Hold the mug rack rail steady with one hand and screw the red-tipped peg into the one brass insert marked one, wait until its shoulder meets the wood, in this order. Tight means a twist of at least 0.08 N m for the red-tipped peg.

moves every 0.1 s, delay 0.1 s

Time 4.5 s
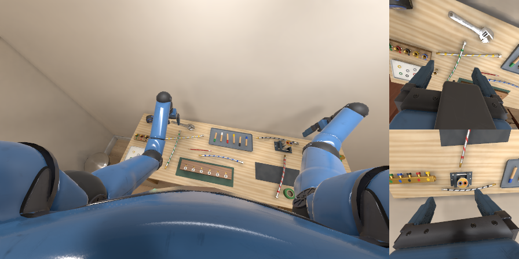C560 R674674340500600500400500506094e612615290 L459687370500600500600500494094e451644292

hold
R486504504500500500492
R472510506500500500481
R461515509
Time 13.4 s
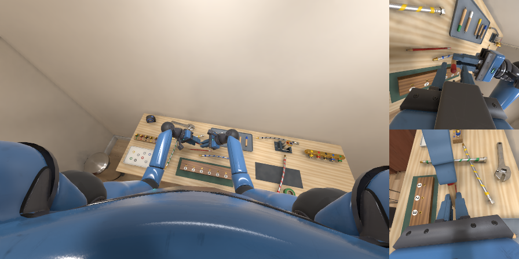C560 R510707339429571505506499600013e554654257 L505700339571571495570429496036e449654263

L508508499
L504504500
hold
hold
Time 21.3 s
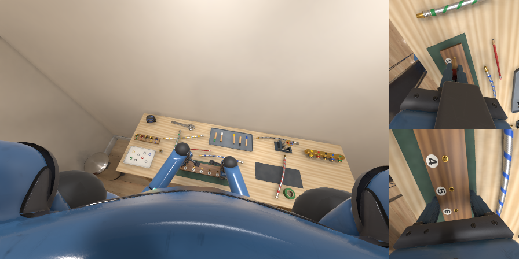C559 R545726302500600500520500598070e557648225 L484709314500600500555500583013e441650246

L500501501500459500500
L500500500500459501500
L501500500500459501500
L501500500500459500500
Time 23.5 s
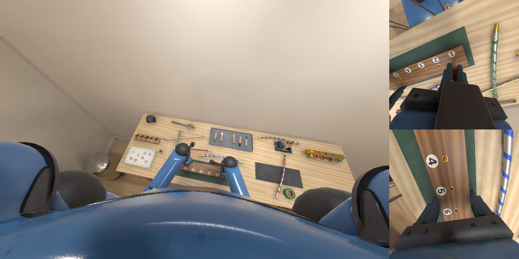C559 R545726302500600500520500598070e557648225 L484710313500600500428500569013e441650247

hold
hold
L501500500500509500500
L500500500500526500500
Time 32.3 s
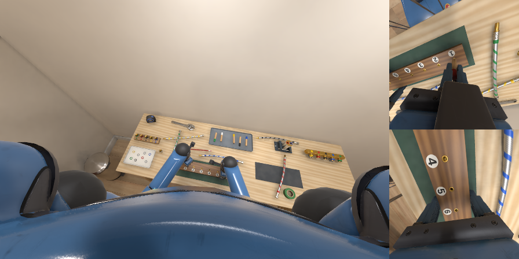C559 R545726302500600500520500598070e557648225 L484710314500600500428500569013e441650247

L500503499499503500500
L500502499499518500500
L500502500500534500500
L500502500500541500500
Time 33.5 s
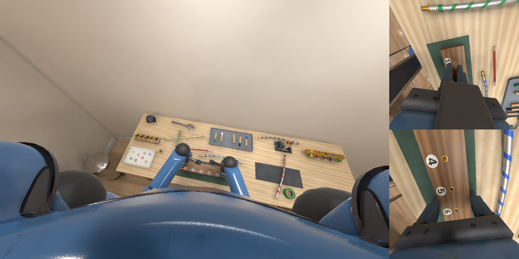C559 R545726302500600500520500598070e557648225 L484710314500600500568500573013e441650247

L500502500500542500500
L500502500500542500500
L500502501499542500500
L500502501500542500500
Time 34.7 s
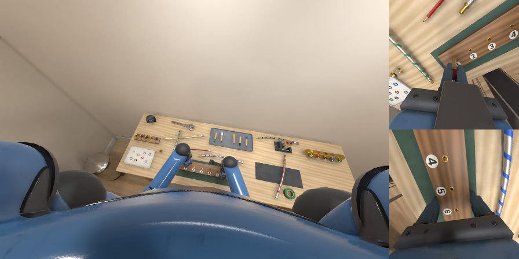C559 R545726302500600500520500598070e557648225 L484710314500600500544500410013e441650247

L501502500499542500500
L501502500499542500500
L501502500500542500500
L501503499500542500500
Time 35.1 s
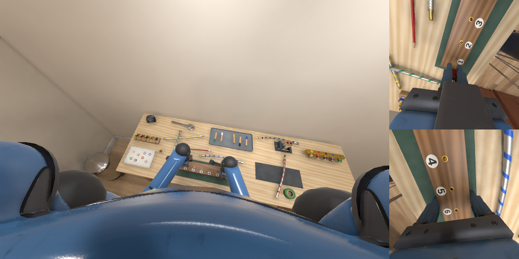C559 R545726302500600500520500598070e557648225 L484711314500600500482500402013e441650247

L501503499499542500500
L501502499499542500500
L501503499499542500500
L501503499499542500500
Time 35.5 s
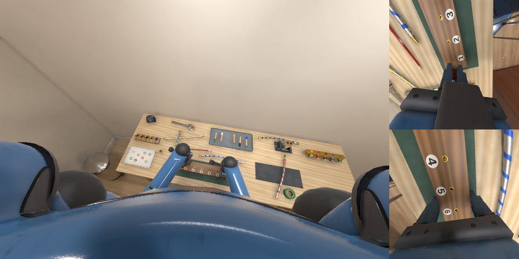C559 R545726302500600500520500598070e557648225 L484711314500600500427500432013e441650247

L501502499500542500500
L501503499499542500500
L501503499499542500500
L501503499500542499500
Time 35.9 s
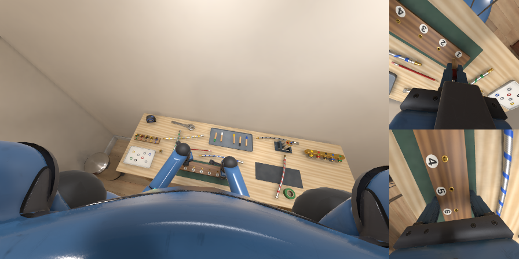C559 R545726302500600500520500598070e557648225 L484711314500600500401500490013e441650247

L500502499499541500500
L500502499499531500500
L500503499499516500500
L500503499499506500500
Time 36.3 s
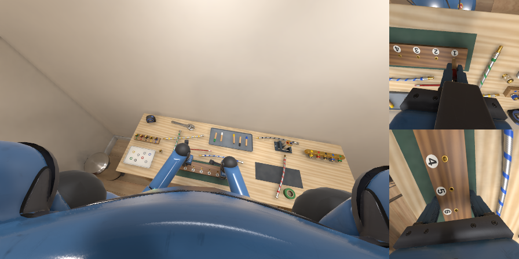C560 R545730298500600500519500598070e558652221 L484715310500600500406500534013e442654242

hold
hold
L500500501500500500500
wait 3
L500500500500500500500
hold
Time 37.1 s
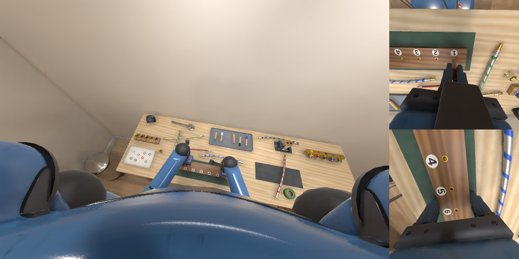C559 R545726302500600500520500598070e557648225 L484711314500600500407500536013e441650247

hold
hold
L500500500500500500514
L500500501500500500511
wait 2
L500500500
hold
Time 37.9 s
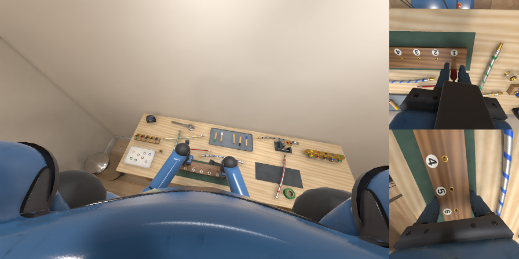C559 R545726302500600500520500598070e557648225 L484711314500600500407500536024e441650247

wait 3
L500501500
L501503500499498500500
L501502499499481500500
L500501500500459500500
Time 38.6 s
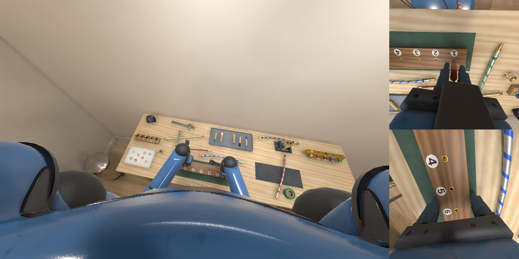C559 R545726302500600500520500598070e557648225 L484711314500600499405500531024e441650247

L500500500500448500500
L500500500500446501500
L500500500500446501500
L500500501500446500500
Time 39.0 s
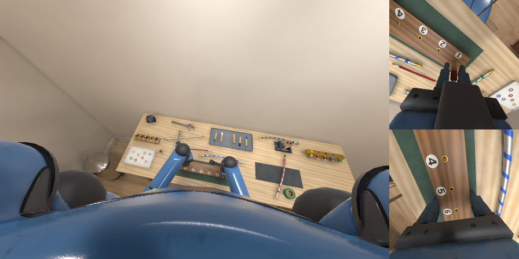C559 R545726302500600500520500598070e557648225 L484711313500600500410500456024e441650247

L500500501500445500500
L500500500500445500500
L500500500500446500500
L500500500500445500500
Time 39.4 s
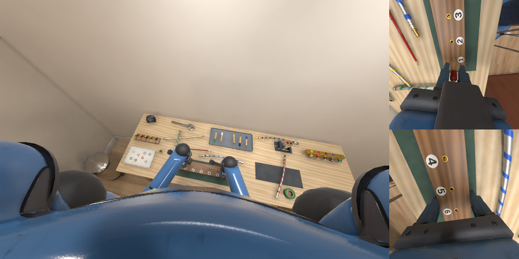C560 R545730298500600500519500598070e558652221 L484716309500600500473500404024e441654242

L500500501500445500500
L500500501500446500500
L501500500500446500500
L501500500499445500500
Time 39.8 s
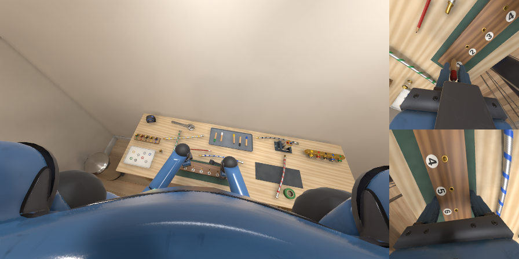C559 R545726302500600500520500598070e557648225 L484711314500600500553500415024e441650246

L500500500499445500500
L500500501500446500500
L500500500500446501500
L500500500500445500500
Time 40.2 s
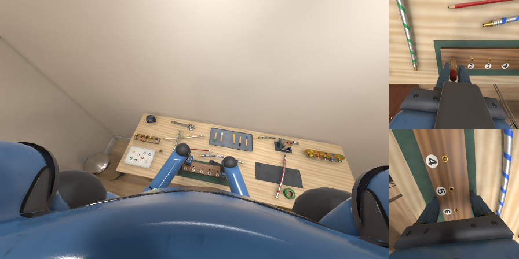C560 R545730298500600500519500598070e558652221 L484716309500600500598500482024e442654242

L500500501500445500500
L500500501500445500500
L500500500500446500500
L500500500500446500500
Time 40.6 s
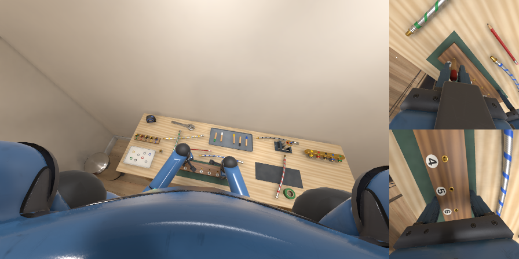C559 R545726302500600500520500598070e557648225 L484711314500600500579500561024e441650247

L500500500500445500500
L500500500500445500500
L500500500500446500500
L500500501500446500500
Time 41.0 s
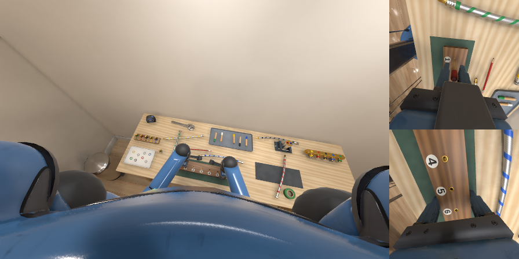C560 R545730298500600500519500598070e558652221 L484716309500600500507500600024e441654242

L500500501500446500500
L501500500500447500483
L501500500500462500500
L500500500500481500500
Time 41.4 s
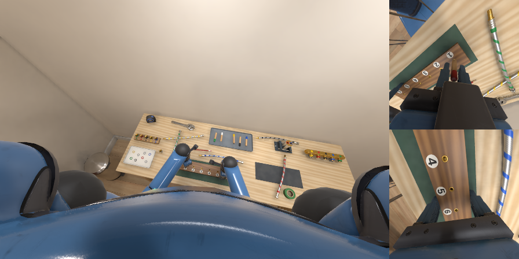C560 R545730298500600500519500598070e558652221 L484716309500600500434500576024e442654242

L500500501500493500500
hold
hold
hold
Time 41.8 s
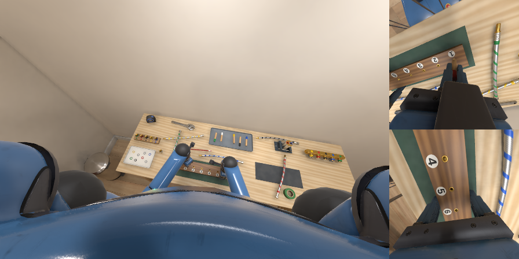C560 R545730298500600500519500598070e558652221 L484716309500600500427500568013e442654242

hold
L500500500500522500500
L500500500500544500500
L501500500500551500500
L501500500500551500500
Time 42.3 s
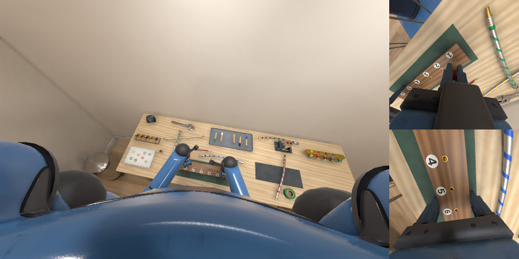C560 R545730298500600500519500598070e558652221 L484716309500600500471500596013e442654242

L500500500500551500500
L500500500500550500500
L501500500500551500500
L501500500500551500500
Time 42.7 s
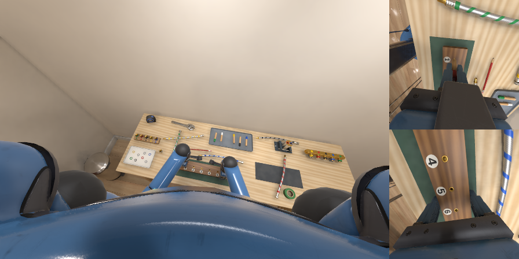C560 R545730298500600500519500598070e558652221 L484716309500600500546500589013e442654242

L501500500500551500500
L501500500500551500500
L501500500500551500500
L501500500500551500500
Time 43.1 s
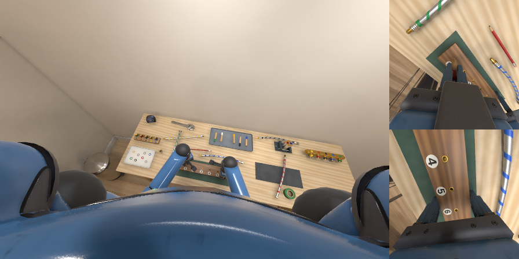C560 R545730298500600500519500598070e558652221 L484716309500600500595500530013e442654242

L501500500500551500500
L501500500500551500500
L501500500500551500500
L501500500500551500500
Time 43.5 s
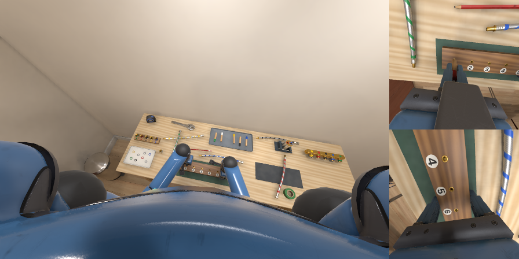C560 R545730298500600500519500598070e558652221 L484716309500600500589500454013e442654242

L501500500499551500500
L501500500499551500500
L501500500500551499500
L501500500500551499500
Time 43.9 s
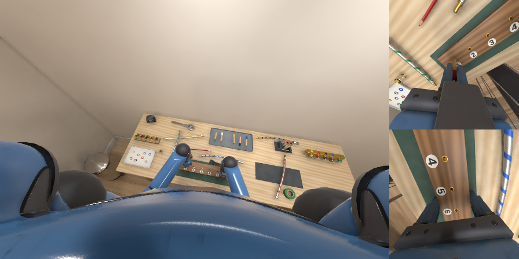C560 R545730298500600500519500598070e558652221 L484716309500600500531500405013e442654242

L501500500500551500500
L501500500500551500500
L501500500499551500500
L501500500499551500500
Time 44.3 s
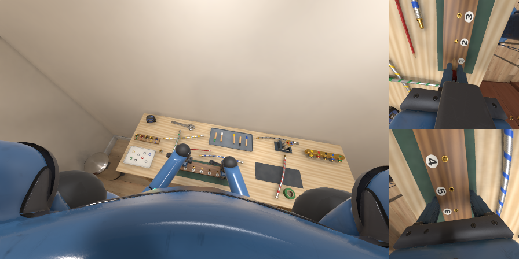C560 R545730298500600500519500598070e558652221 L484716309499600500455500410013e442654242

L501500500500551499500
L501500500500551499500
L501500500499551500500
L501500500499551500500
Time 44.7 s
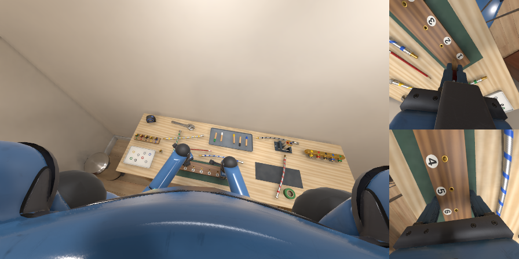C559 R545726301500600500520500598070e557648225 L484712314500600500405500468013e441650247

L501500500500551499500
L501500500499548500514
L501500500499532500511
L501500500500515499500
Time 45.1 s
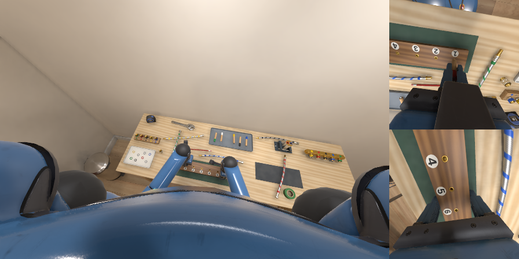C559 R545726302500600500520500598070e557648225 L484712314500600500406500533013e441650247

hold
hold
hold
hold
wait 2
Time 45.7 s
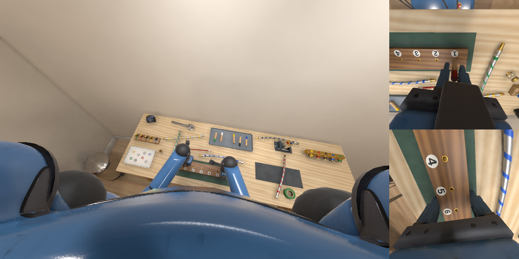C559 R545726302500600500520500598070e557648225 L484712314500600500407500537024e441650247

hold
hold
L500500501
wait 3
L500500500500479501500
L500500500500457501500
L500500501500450500500
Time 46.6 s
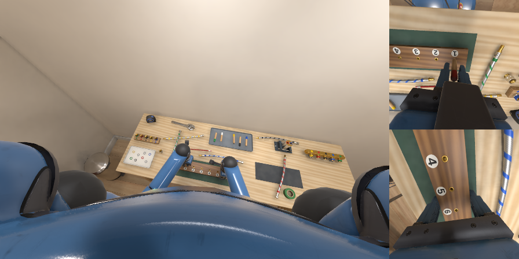C559 R545726302500600500520500598070e557648225 L484712314500600500401500515024e441650247

L500500501500449500500
L500500500500449500500
L500500500500449500500
L500500500500449500500
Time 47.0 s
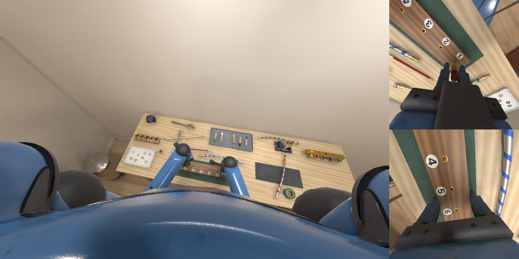C559 R545726302500600500520500598070e557648225 L484712314500600500419500442024e441650247

L500500501500449500500
L500500500500449500500
L500500500500449500500
L500500500500449500500
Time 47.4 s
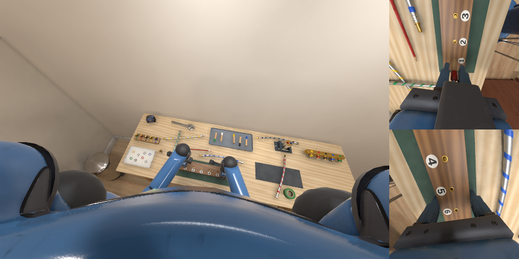C559 R545726302500600500520500598070e557648225 L484712314500600500484500401024e441650247

L500500501500449500500
L500500501499449500500
L500500500499449500500
L500500500500449500500
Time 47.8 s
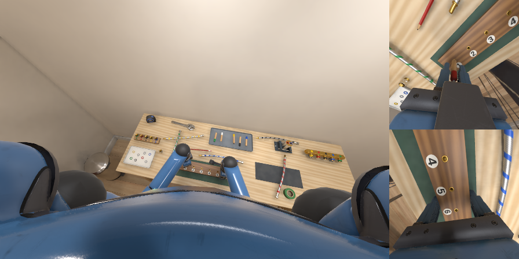C559 R545726302500600500520500598070e557648225 L484712314500600499558500418024e441650247

L500500500500449500500
L500500500500449500500
L500500501500449500500
L501500501500449500500
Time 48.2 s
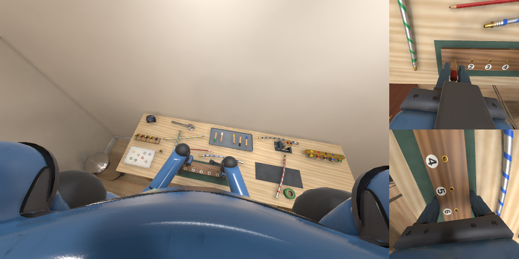C559 R545726302500600500520500598070e557648225 L484712314500600500599500483024e441650247

L501500500500449500500
L500500500500450500500
L500500500500450500500
L500500501500449500500
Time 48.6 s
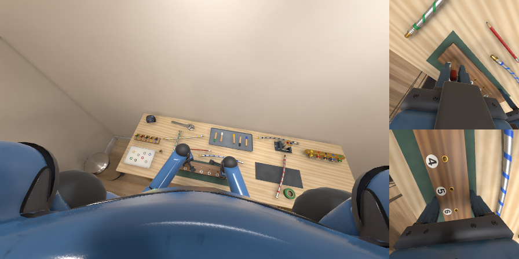C560 R545730298500600500519500598070e558652221 L484716310500600500582500557024e442654242

L500500501500449500500
L500500500500449500500
L500500500500449500500
L500500500500449500500
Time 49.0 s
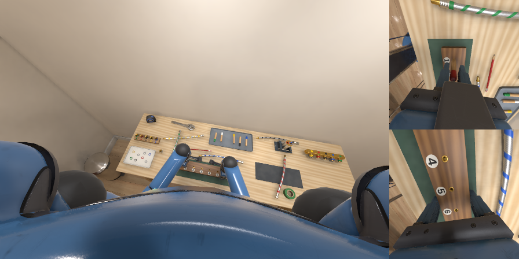C559 R545726302500600500520500598070e557648225 L484712314500600500519500598024e441650247

L500500501500449500500
L500500501500449500500
L500500500500452500483
L500500500500468500500
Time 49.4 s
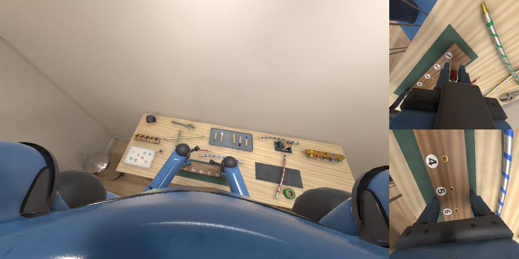C559 R545726302500600500520500598070e557648225 L484712314500600500444500583024e441650247

L500500500500486500500
L500500500500495500500
hold
hold
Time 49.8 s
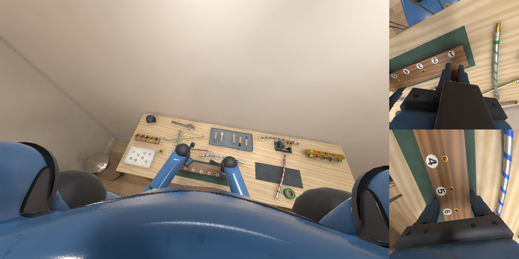C559 R545726302500600500520500598070e557648225 L484712314500600500428500569013e441650247

hold
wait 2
L500500501500522500500
L500500501500544500500
L501500501500550500500
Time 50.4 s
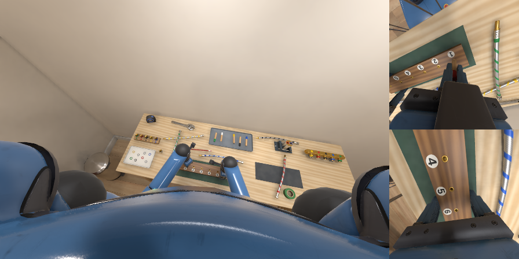C560 R545730298500600500519500598070e558652221 L484716309500600500445500583013e442654242

L501500501500551500500
L500500501500551500500
L500500500500551500500
L500500500500551500500
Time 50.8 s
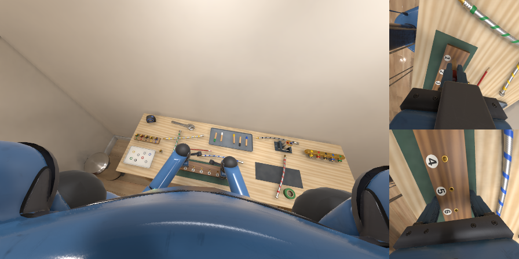C559 R545726302500600500520500598070e557648225 L484712314500600500520500598013e441650247

L500500500500551500500
L500500501500551500500
L500500501500551500500
L501500501500551500500
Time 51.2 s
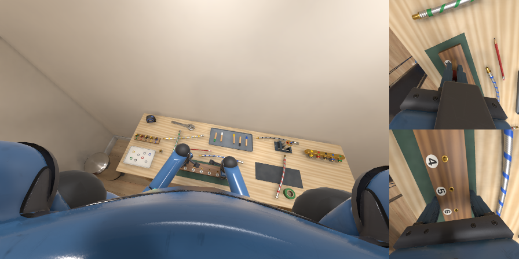C560 R545730298500600500519500598070e558652221 L484716309500600500583500556013e442654242

L501500501500551500500
L500500500500551500500
L500500500500551500500
L501500500500551500500
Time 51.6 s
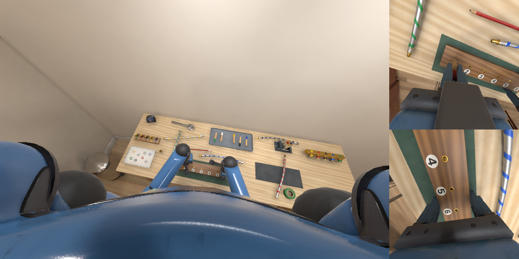C559 R545726302500600500520500598070e557648225 L484712314500600500598500481013e441650247

L501500500499551500500
L501500500499551500500
L501500500500551500500
L501500500500551500500
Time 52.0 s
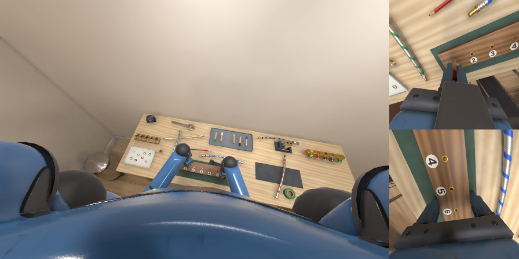C560 R545730298500600500519500598070e558652221 L484716310500600500557500418013e442654242

L501500500499551500500
L501500500499551500500
L501500500500551500500
L501500500500551500500
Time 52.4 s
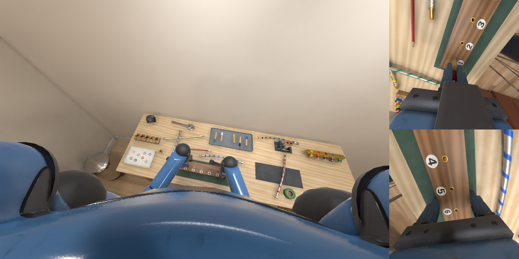C560 R545730298500600500519500598070e558652221 L484716310500600500483500402013e442654242

L501500500499551500500
L501500500499551500500
L501500500500551500500
L501500500500551499500
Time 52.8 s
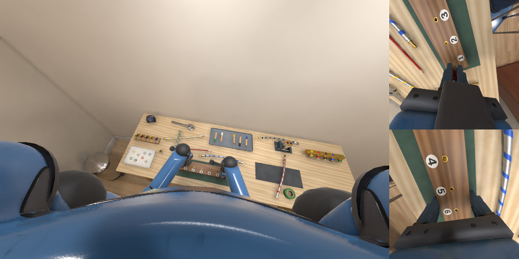C560 R545730298500600500519500598070e558652221 L484716310500600500418500442013e442654242

L501500500499551500500
L501500500500551500500
L500500500500547499515
L500500500499532500511
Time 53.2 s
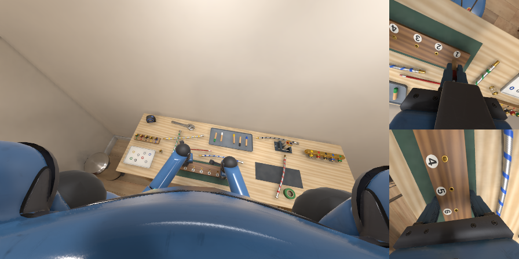C560 R545730298500600500519500598070e558652221 L484716310500600500401500516013e442654242

L501500500499515500500
hold
L500500500500501500500
L500500500
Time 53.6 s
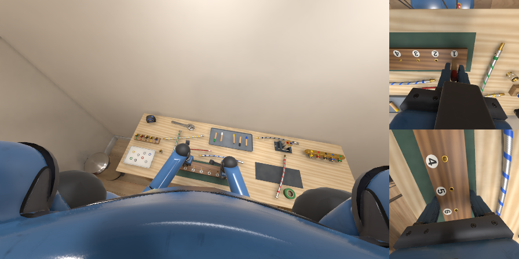C560 R545730298500600500519500598070e558652221 L484716310500600500407500537024e442654242

hold
hold
hold
L500500501500478500500
L500500501500456500500
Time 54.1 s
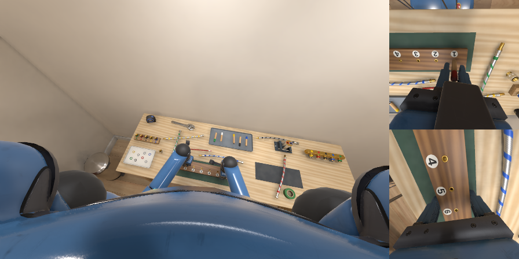C560 R545730298500600500519500598070e558652221 L484716310500600500405500533024e442654242

L500500500500449500500
L500500500500449500500
L500500500500449500500
L500500500500449500500
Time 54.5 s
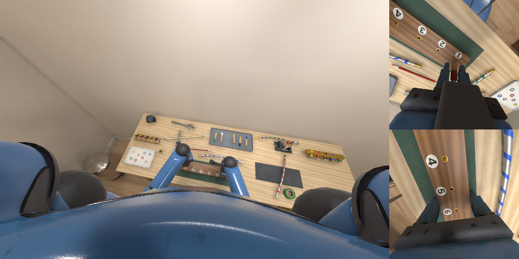C560 R545730298500600500519500598070e558652221 L484716310500600500409500457024e442654242

L500500500500449500500
L500500501500449500500
L500500501500449500500
L500500500499449500500
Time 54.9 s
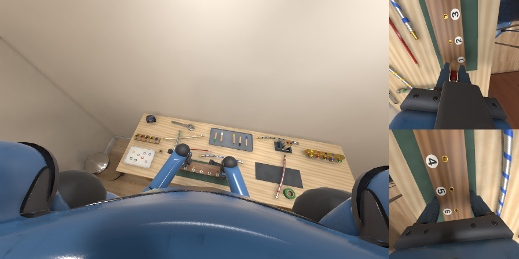C560 R545730298500600500519500598070e558652221 L484716310500600500466500406024e442654242

L500500500499449500500
L501499500500449501500
L501499500500449501500
L500500501500449500500
